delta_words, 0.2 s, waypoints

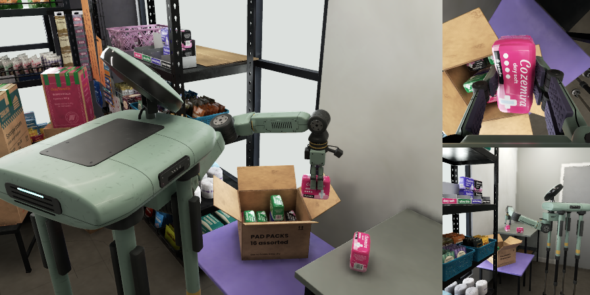R 349 675 1212, 7 100 7, -29 9 -95, 45. Base. Camera 1641, -1 40 92, 100 2 0

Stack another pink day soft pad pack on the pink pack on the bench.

R right 9 up 8 near 31 ccw 10 close 1 B500500500
